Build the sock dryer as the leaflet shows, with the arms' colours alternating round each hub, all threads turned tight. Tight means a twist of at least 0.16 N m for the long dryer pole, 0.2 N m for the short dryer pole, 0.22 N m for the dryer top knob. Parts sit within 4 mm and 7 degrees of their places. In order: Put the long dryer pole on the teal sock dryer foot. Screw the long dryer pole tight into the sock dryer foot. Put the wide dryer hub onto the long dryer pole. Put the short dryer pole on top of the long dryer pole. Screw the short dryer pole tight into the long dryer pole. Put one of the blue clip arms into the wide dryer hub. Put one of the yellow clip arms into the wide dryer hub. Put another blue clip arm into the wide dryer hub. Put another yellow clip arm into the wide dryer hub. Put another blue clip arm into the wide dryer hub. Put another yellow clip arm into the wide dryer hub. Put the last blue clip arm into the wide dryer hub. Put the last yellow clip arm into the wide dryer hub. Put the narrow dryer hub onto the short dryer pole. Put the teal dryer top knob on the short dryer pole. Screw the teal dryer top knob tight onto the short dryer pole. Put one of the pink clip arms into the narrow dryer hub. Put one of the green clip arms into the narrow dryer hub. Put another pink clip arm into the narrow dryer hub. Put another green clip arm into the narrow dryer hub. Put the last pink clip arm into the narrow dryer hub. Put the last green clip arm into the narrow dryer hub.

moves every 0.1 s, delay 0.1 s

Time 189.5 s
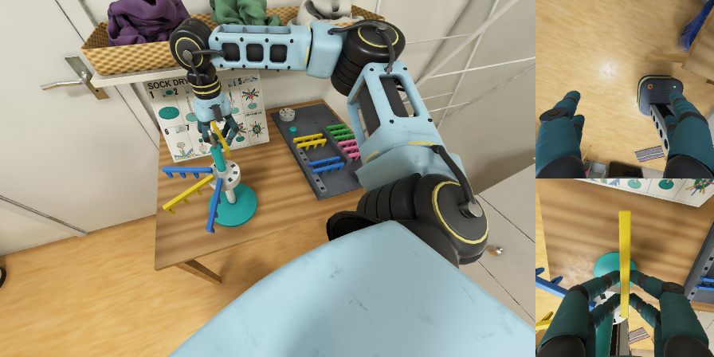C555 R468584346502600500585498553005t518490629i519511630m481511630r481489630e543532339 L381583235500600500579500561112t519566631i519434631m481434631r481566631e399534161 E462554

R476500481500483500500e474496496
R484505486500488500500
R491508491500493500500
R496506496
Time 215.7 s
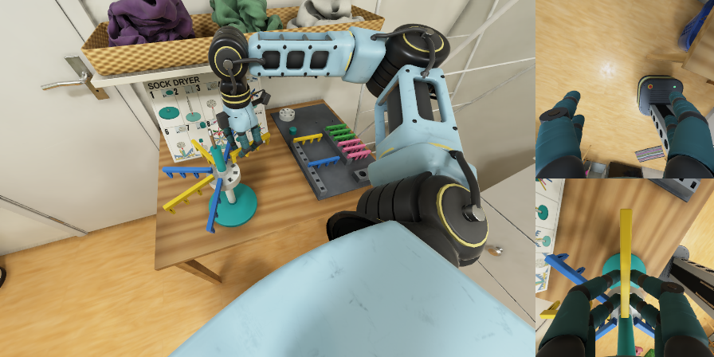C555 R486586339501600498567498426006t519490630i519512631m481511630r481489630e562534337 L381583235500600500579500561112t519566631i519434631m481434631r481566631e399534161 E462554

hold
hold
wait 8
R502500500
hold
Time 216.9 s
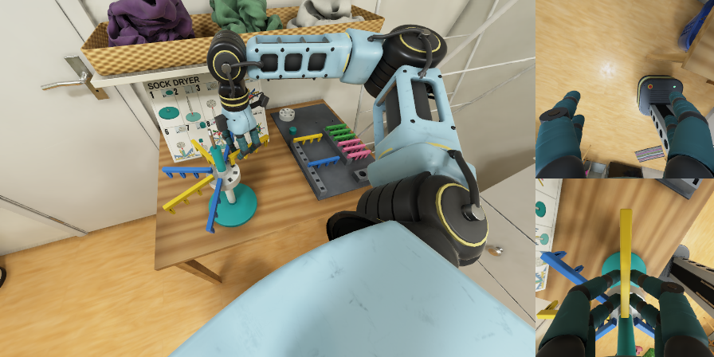C555 R486586339500600498567498426006t519490630i519512631m481511630r481489630e562534337 L381583235500600500579500561112t519566631i519434631m481434631r481566631e398534161 E462554

hold
Rt499517491i501472484m501476486r501523487
hold
R501498499
R500493500500498500500t500518491i501471483m501475486r501524487
R499488500500497500500
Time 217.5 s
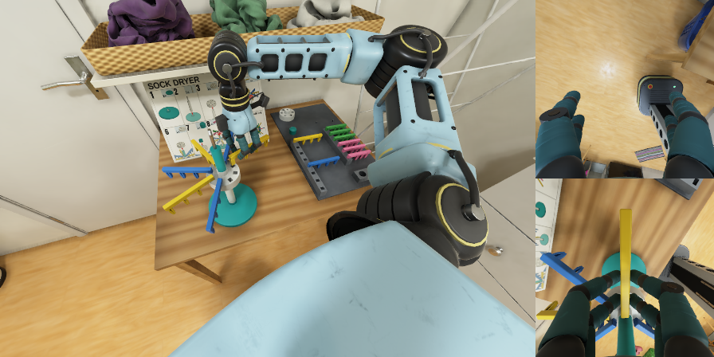C555 R486586339500600498567498426006t518490630i519512631m481511630r481489630e563534337 L381583235500600500579500561112t519566631i519434631m481434631r481566631e398534161 E462554

R497486502500493500500i501471483m501474485r501524487
R496488503500490500500
R495493504500487500500
R494498504500485500500
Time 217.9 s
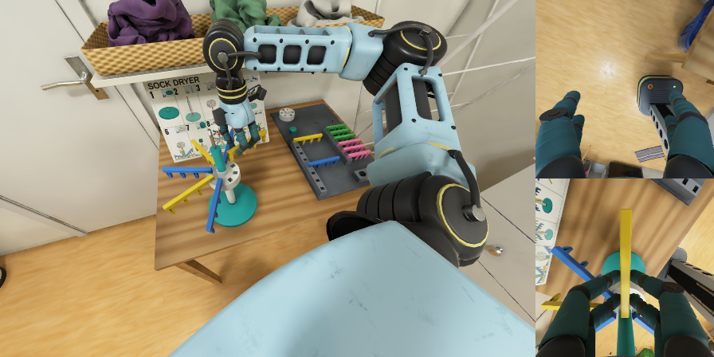C555 R485582340501600498572498431006t518490630i519512631m481511630r481489630e561533337 L381583235500600500579500561112t519566631i519434631m481434631r481566631e398534161 E462554

R494503504500485500500
R495507504500487501500
R497511503500491501500
R499513501500494501500
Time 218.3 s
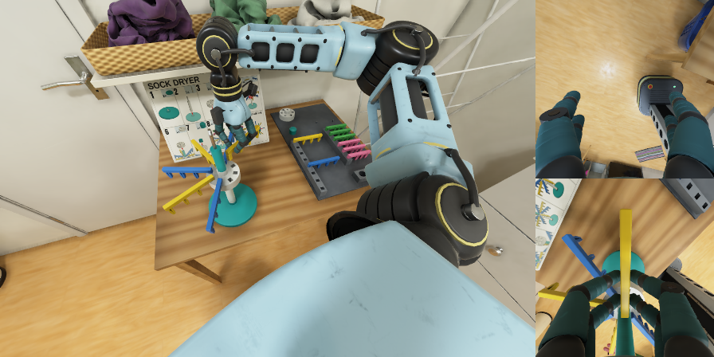C555 R483583342501600498584498446006t518490630i519512631m481511630r481489630e558533338 L381583235500600500579500561112t519566631i519434631m481434631r481566631e399534161 E462554

R500509500
R500504500500499500500
hold
hold
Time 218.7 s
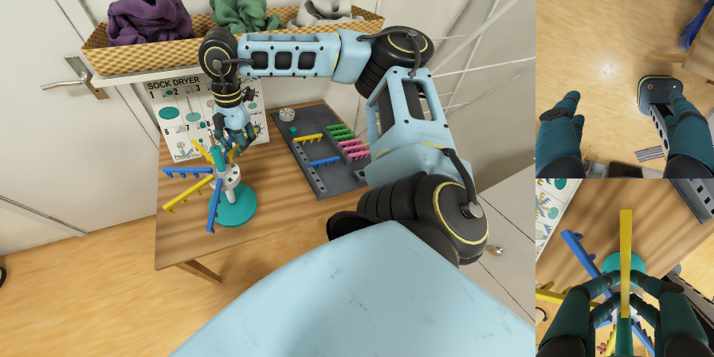C555 R482586342500600498586498449006t518490630i519512631m481511630r481489630e558534338 L381583235500600500579500561112t519566631i519434631m481434631r481566631e398534161 E462554

hold
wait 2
R502494499500501500500
R503488498500503500500
R504486497500507500500
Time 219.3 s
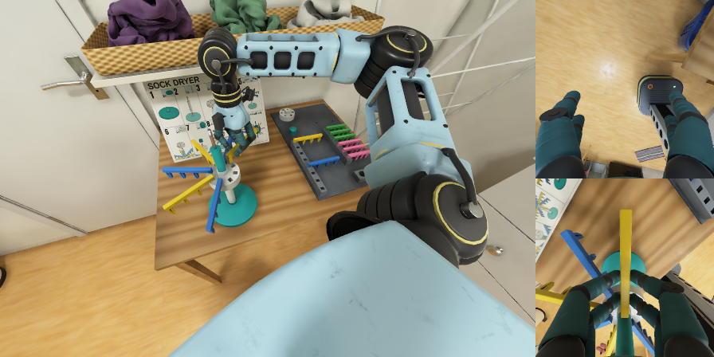C555 R482586342501600498586498449006t518490630i519512631m481511630r481489630e558534338 L381583235500600500579500561112t519566631i519434631m481434631r481566631e398534161 E462554

R506488495500510500500
R507493494500513500500
R508498494500514500500
R508503494500514500500
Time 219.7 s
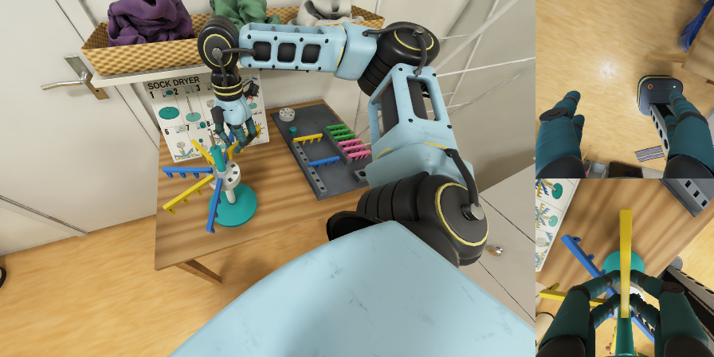C555 R484582341501600498580498440006t518490630i519512631m481511630r481489630e560533338 L381583235500600500579500561112t519566631i519434631m481434631r481566631e398534161 E462554

R507508495500512500500
R505512496500509500500e504501499
R503513497
R502509498500502500500
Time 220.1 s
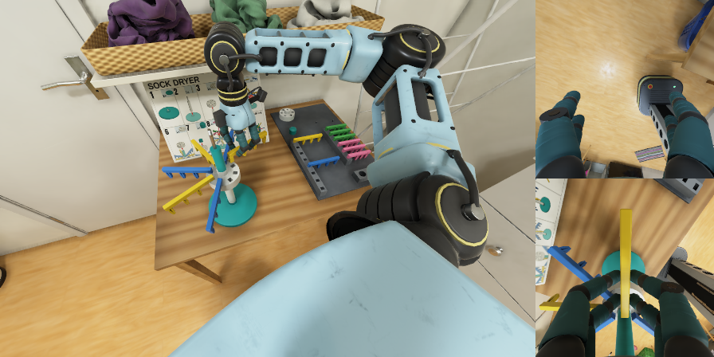C555 R486585339500600498569498428006t518490630i519512631m481511630r481489630e562533337 L381583235500600500579500561112t519566631i519434631m481434631r481566631e398534161 E462554

hold
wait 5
R501500500
R501501500
R500502501
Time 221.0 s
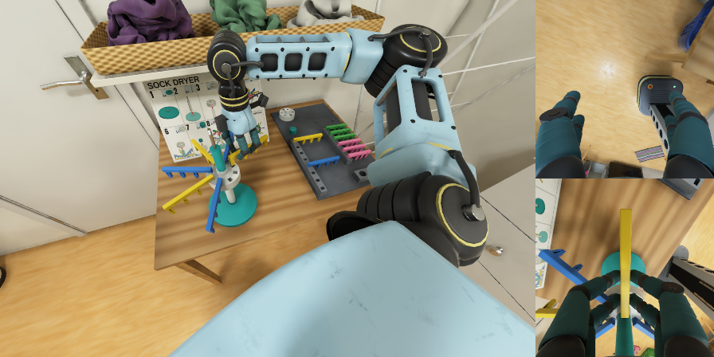C555 R486586339500600498568498427006t518490630i519512631m481511630r481489630e562534337 L381583235500600500579500561112t519566631i519434631m481434631r481566631e398534161 E462554

R500502500
R501503500
R501503499
R501503499
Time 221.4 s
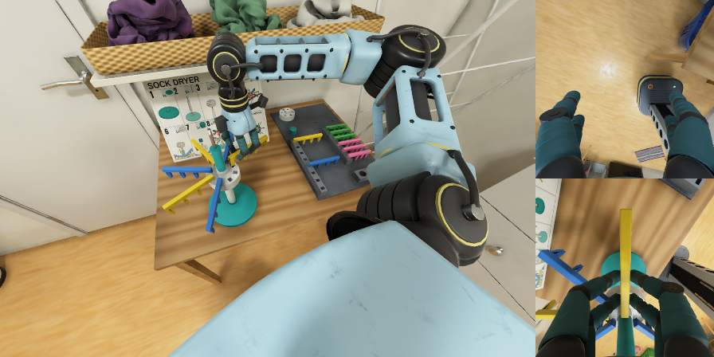C555 R486587339500600498568498427006t518490630i519512631m481511630r481489630e562534337 L381583235500600500579500561112t519566631i519434631m481434631r481566631e398534161 E462554

R501502499t500517492i501471483m501474485r501523488
R501502500
R501502500
R501503500
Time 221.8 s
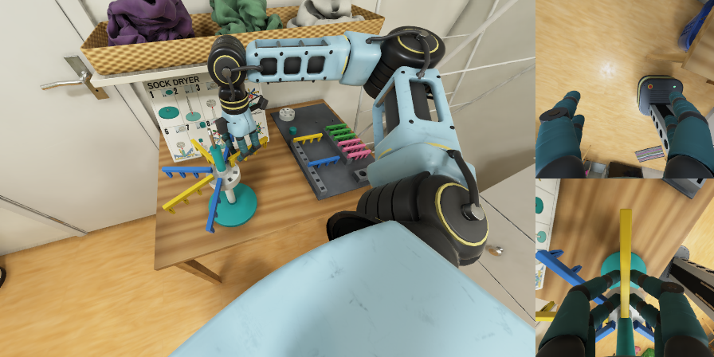C555 R486588339500600498568498427006t519490630i519511631m481511630r481489630e562534338 L381583235500600500579500561112t519566631i519434631m481434631r481566631e398534161 E462554

R501503499
R501504499i501471483m501475485r501523488
R501505499
R501506499
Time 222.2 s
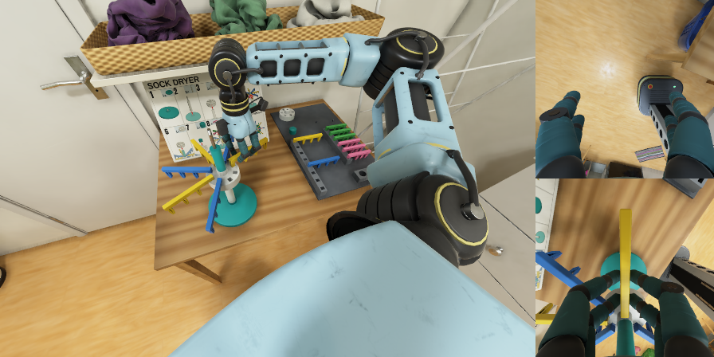C555 R486590339500600497568498427006t519490630i519511631m481511630r481489630e562535338 L381583235500600500579500561112t519566631i519434631m481434631r481566631e398534161 E462554

R501506499
R501506499
R501506500t499517492i501471483m501475486r501523488
R501505500
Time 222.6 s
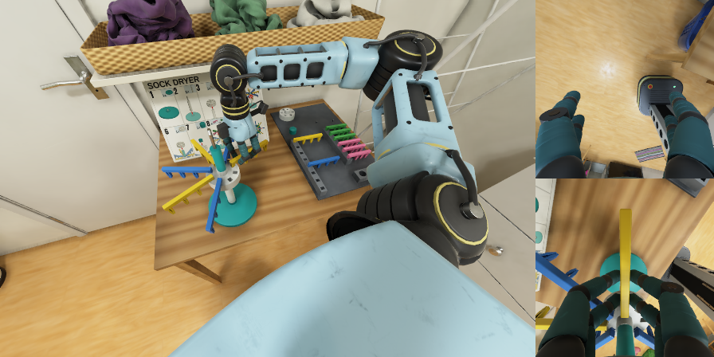C555 R486592339500600498568498427006t519490630i519511631m481511630r481489630e562536338 L381583235500600500579500561112t519566631i519434631m481434631r481566631e398534161 E462554

hold
R501501499i501472483m501475486r501523488
hold
hold
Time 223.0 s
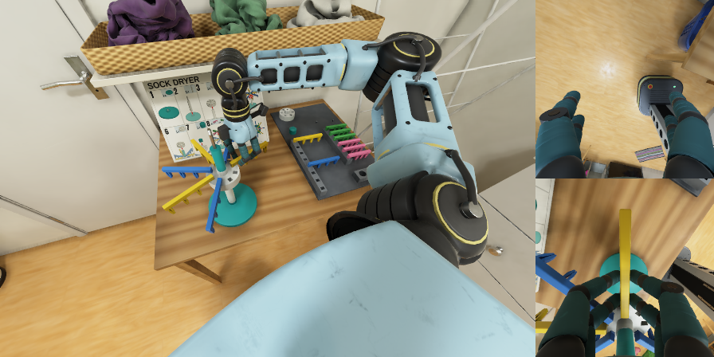C555 R486593339500600497568498427006t518489631i519512631m481511630r481489630e562536338 L381583235500600500579500561112t519566631i519434631m481434631r481566631e398534161 E462554

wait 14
R500500499t500510496i501482492m501485493r501514494
Rt500502499i500497499m500497499r500502499
Rt500498500i500502500m500502500r500498500
R501500499t500496500i500504500m500504500r500496500
R501499499t500492500i500508500m500508500r500492500
R501497499t500490500i500509500m500510500r500490500
R501489499t500493500i500506500m500506501r500494501
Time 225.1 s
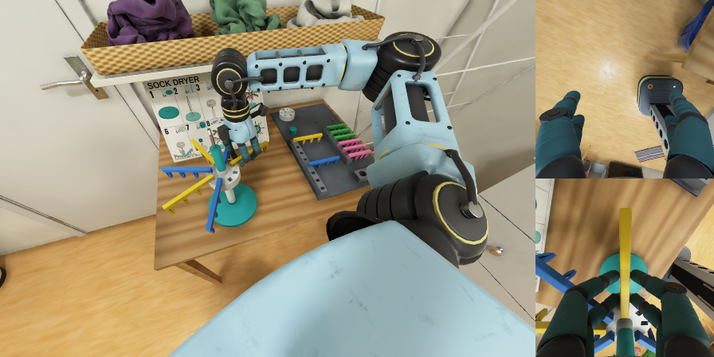C555 R486593339500600498568498427015t518484631i519516631m481515630r481484630e562536338 L381583235500600500579500561112t519566631i519434631m481434631r481566631e398534161 E462554

R502481500t500497500
R506477502500501500500
R512479504500502500500
R524483509500503500500
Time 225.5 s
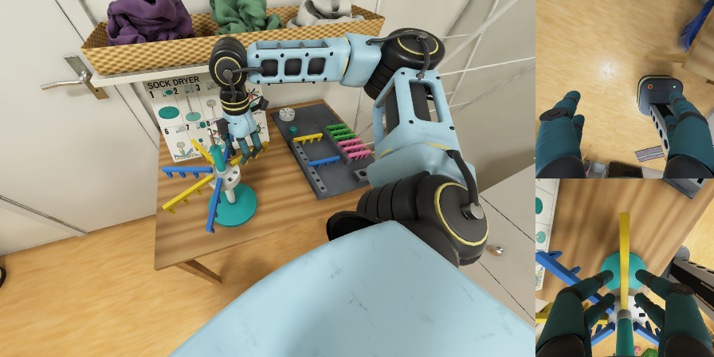C555 R486588339500600498568498427028t518478631i519522631m481522631r481478631e563535337 L381583235500600500579500561112t519566631i519434631m481434631r481566631e398534161 E462554

R537486514500505500500
R550490519500506501500
R558495522500508501500
R561502523500510501500
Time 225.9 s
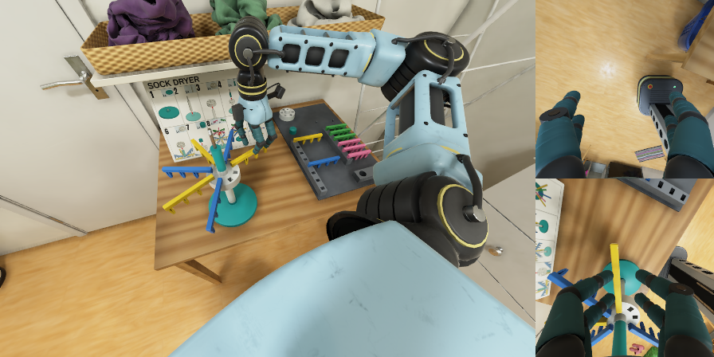C555 R497582343499600498564499423028t518478631i519522631m481522631r481478631e573536334 L381583235500600500579500561112t519566631i519434631m481434631r481566631e399534161 E462554

R560509523500511500500
R558519522500513500500
R556528522500514500500
R556537522500514500500
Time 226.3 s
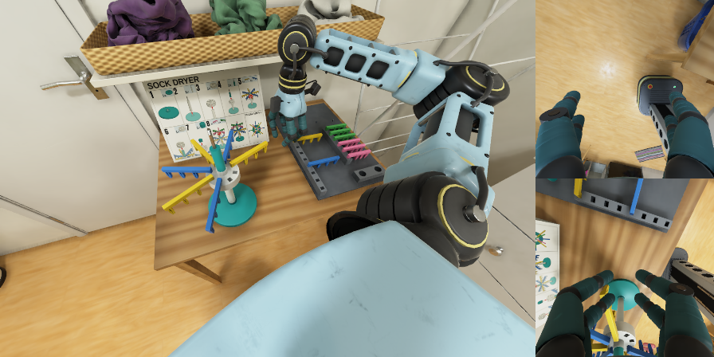C555 R521586352497600498552500414028t518478631i519522631m481522631r481478631e593546323 L381583235500600500579500561112t519566631i519434631m481434631r481566631e398534161 E462554

R555543521500513500500
R553548520500512500500
R551550519501510500500e519515474
R546551517501508500500e514512479
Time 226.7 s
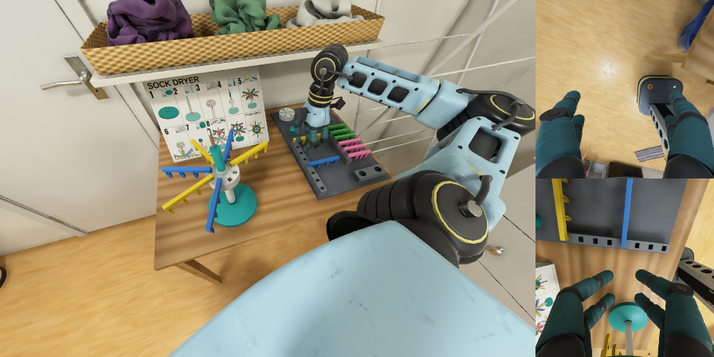C555 R537599359495600497539499408028t518478631i519522631m481522631r481478631e600551315 L381582235500600500579500561112t519566631i519434631m481434631r481566631e398534161 E462554

R539548514501507500500e509510485
R528543510e505506491
R518537506501503500500
R510530503
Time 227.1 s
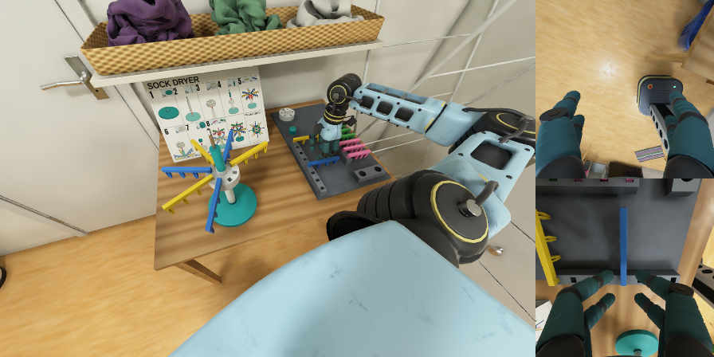C555 R551616365495600498531499405028t518478631i519522631m481522631r481478631e604555308 L381583235500600500579500561112t519566631i519434631m481434631r481566631e398535161 E462554

R504523500
R501514499
hold
R501501499
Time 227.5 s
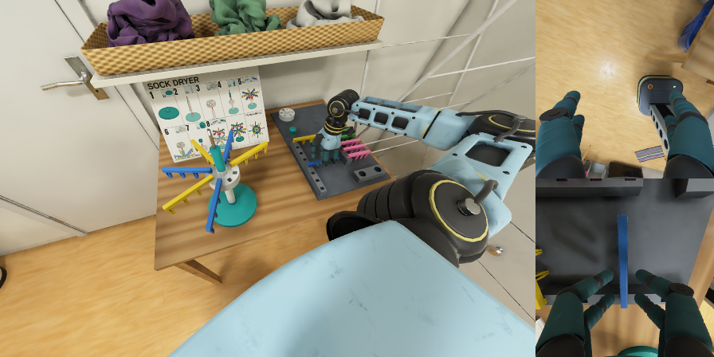C555 R553626365495600498530500405028t518478631i519522631m481522631r481478631e604555309 L381583235500600500579500561112t519566631i519434631m481434631r481566631e398535161 E462554

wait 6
R500499499
hold
hold
R499503500t500505500i500495500m500495500r500506500
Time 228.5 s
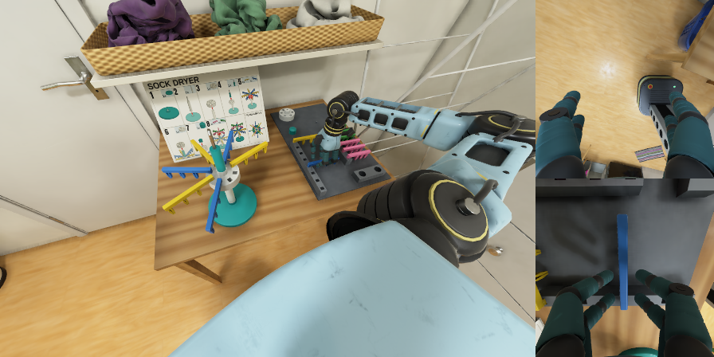C555 R554626365495600499530500405028t518478631i519522631m481522631r481478631e604555309 L381583235500600500579500561112t519566631i519434631m481434631r481566631e398535161 E462554

R499507500
R499510500t500505500i500495500m500495500r500506500
R500510500t500505500i500495500m500495500r500506500
Rt500505500i500495500m500495500r500506500
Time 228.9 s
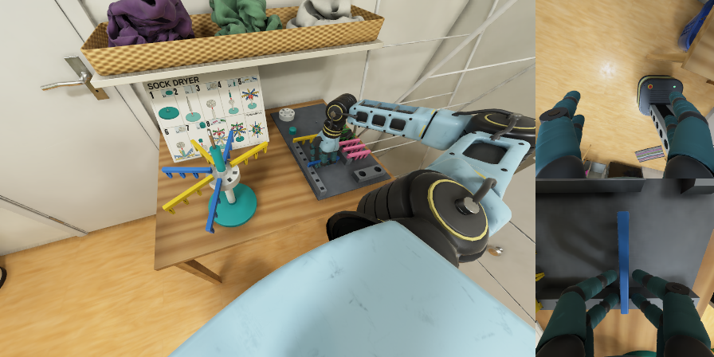C555 R553629366495600498530500405016t518484631i519516631m481516631r481485631e603555310 L381583235500600500579500561112t519566631i519434631m481434631r481566631e398535161 E462554

Rt500505500i500495500m500495500r500506500
R500500499t500505500i500495500m500495500
R500498499t500505498i500491496m500490496r500510496
R500492499t500512494i500479489m500478489r500522488
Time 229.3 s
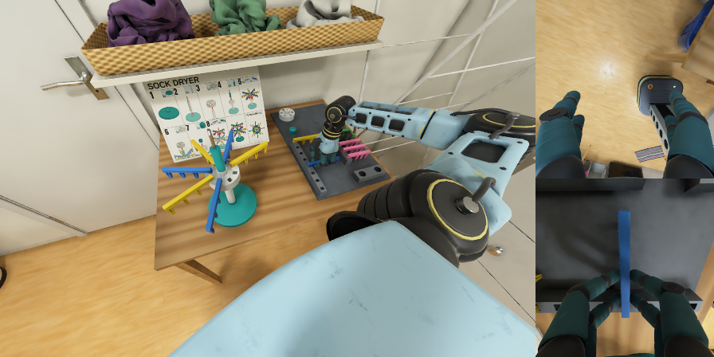C555 R553630366495600499530500405008t518488631i519513632m481513632r481488632e603555310 L381583235500600500579500561112t519566631i519434631m481434631r481566631e398535161 E462554

R500484499t500516491i500474485m500473484r500527484
R496474497500501500500t500514493i500477488m500476487r500524486
R491466493t500514493i500477487m500476486r500525486
R480460486500502499500t500516492i500475485m500473484r500527484
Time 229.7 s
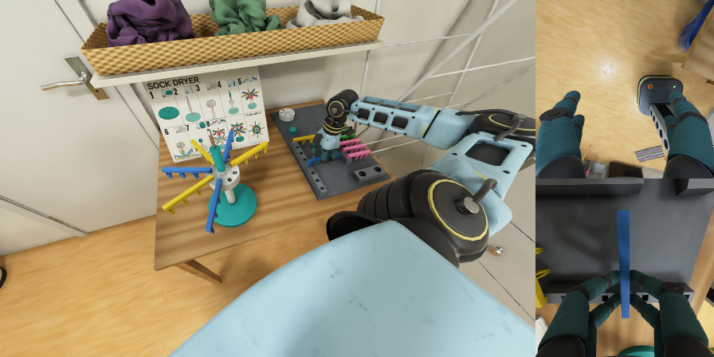C555 R552622365495600499529500404006t518489630i519511630m481512631r481490631e604555309 L381583235500600500579500561112t519566631i519434631m481434631r481566631e398535161 E462554

R469458479500502499500i500474485r500528483
R459459473499504499500
R455462469499505499500m500472483
R452466467499508499500
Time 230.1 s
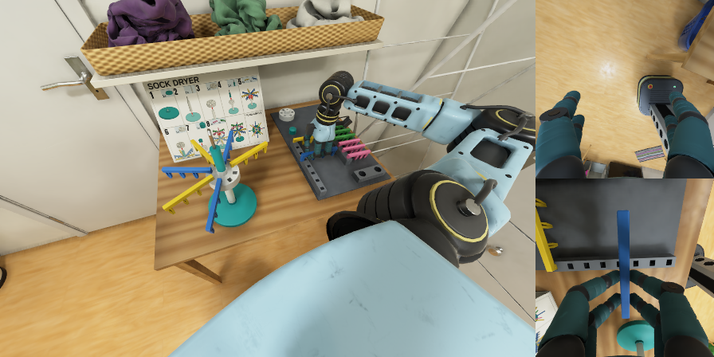C555 R541609358496600499526500403006t518489630i519511630m481512631r481490631e603554310 L381583235500600500579500561112t519566631i519434631m481434631r481566631e398535161 E462554

R451469465499510499500
R449471464499511500500
R448473464499512500500
R448475464499512500500e465478530
